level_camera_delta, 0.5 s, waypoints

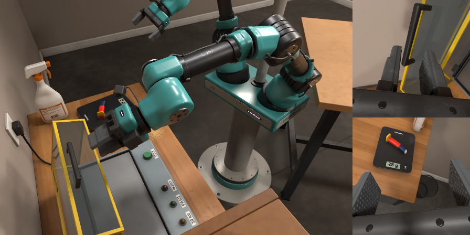R -137 474 1015, -73 49 -47, -67 -39 63, 94. L -177 448 381, -87 37 -34, 31 93 20, 28. Camera 1659, 0 69 72, 100 1 0

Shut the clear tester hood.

R500500500 L486506488495498499500
